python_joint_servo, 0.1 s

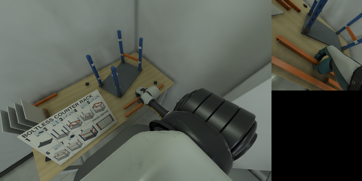R joints -12 19 91 19 -42 0, 368 -345 19, 0 0 -100, 100 1 0, 9, tips 15 37 124, 23 60 125, 6 60 125, -9 41 59, -20 39 54. Torso joints 461. Base. Head -38 57. Camera 44 -48 809, 42 -33 -84, -62 -78 0
arm.servo_j([-0.218, 0.333, 1.597, 0.329, -0.732, 0.003])
arm.gripper.move(0.009)
arm.move_thumb(0.015, 0.037, 0.124)
arm.move_index(0.023, 0.060, 0.125)
arm.move_middle(0.006, 0.060, 0.125)
arm.move_ring(-0.009, 0.041, 0.059)
arm.move_little(-0.020, 0.039, 0.054)
torso.move(0.461)
base.move(0.000, 0.000, 0.000)
head.move(-0.671, 0.999)

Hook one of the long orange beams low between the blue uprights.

arm.servo_j([-0.243, 0.363, 1.690, 0.324, -0.793, 0.049])
arm.gripper.move(0.000)
arm.move_thumb(0.017, 0.055, 0.117)
arm.move_index(0.022, 0.052, 0.122)
arm.move_middle(0.006, 0.052, 0.121)
arm.move_ring(-0.010, 0.041, 0.058)
arm.move_little(-0.020, 0.038, 0.054)
head.move(-0.672, 0.996)
